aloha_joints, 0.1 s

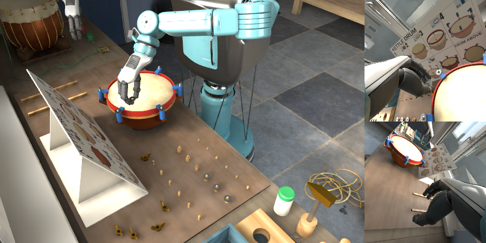R joints 69 71 -34 107 99 -80 -20, 499 -330 212, 0 0 -100, 62 79 0, 60, tips 15 9 124, 21 84 125, 4 84 125. L joints 127 31 -110 102 70 -74 88, 605 139 196, 1 0 -100, -98 -22 -1, 14, tips 15 -32 125, 24 -61 126, 7 -60 126. Torso joints 187. Base. Camera 1046 800 790, -52 -53 -67, -71 71 -1
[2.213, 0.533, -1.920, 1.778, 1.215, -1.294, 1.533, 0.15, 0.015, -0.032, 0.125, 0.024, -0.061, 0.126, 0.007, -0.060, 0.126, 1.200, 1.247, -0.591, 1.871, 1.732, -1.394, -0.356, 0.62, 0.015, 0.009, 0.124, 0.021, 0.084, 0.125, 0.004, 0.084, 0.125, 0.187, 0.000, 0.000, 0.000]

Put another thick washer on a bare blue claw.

[2.198, 0.303, -1.888, 1.589, 1.277, -1.397, 1.656, 0.00, 0.015, -0.038, 0.123, 0.023, -0.058, 0.125, 0.007, -0.057, 0.125, 1.197, 1.246, -0.591, 1.870, 1.732, -1.392, -0.358, 0.62, 0.015, 0.009, 0.124, 0.021, 0.083, 0.125, 0.004, 0.085, 0.125, 0.188, 0.000, 0.000, 0.000]
